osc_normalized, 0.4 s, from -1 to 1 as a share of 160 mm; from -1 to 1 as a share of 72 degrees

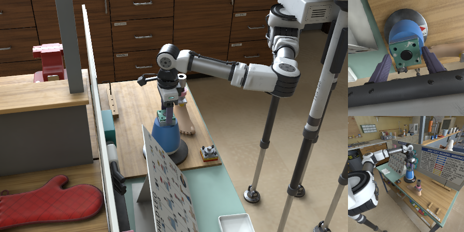R 735 190 995, 1 -1 -100, 1 -100 1, 65. Base. Camera 989 1281 1865, -20 -76 -62, -97 23 3

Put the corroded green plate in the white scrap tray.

[0.000, 0.000, 0.000, 0.000, 0.000, 0.000, -0.07, 0.000, 0.000, 0.000]
